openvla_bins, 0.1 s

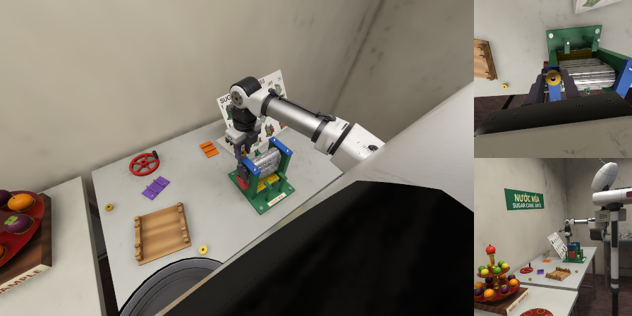R 20 -17 625, -1 66 75, 74 -50 45, 34. Base. Head -34 49. Camera 666, 0 -66 -75

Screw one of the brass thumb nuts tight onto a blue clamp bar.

128 128 128 128 98 95 79 128 128 128 128 128
